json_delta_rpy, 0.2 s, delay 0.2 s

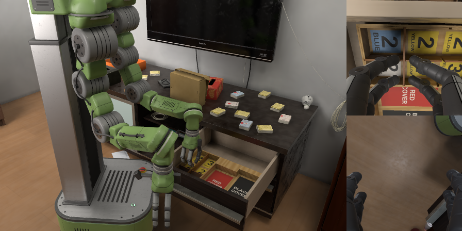R 318 -415 545, 0 0 -100, 0 100 0, 126, tips 18 -74 147, 18 74 147, -18 74 147, -18 -74 147. L 401 9 414, -1 0 -100, 54 84 0, 14, tips 19 15 146, 18 -15 146, -18 -15 146, -18 15 146. Base. Camera 405 -1143 1271, -7 88 -47, 100 8 0

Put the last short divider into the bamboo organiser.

{"left": {"position": {"x": 0.3, "y": 0.7, "z": 36.9}, "grip": 0.06, "thumb": {"thumb_x": 0.0, "thumb_y": 1.4, "thumb_z": 0.0}, "index": {"index_x": 0.0, "index_y": -1.6, "index_z": 0.0}, "middle": {"middle_x": 0.0, "middle_y": -1.6, "middle_z": 0.0}, "ring": {"ring_x": 0.0, "ring_y": 1.5, "ring_z": 0.0}}}
